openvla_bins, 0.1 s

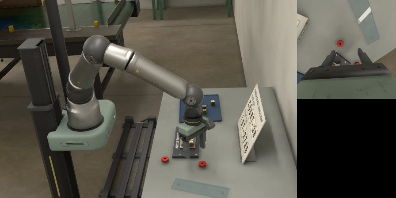R 170 186 1544, 9 88 47, -75 37 -55, 72. Base. Camera 977, -9 -88 -46

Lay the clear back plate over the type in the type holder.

129 135 116 127 115 121 168 128 128 128
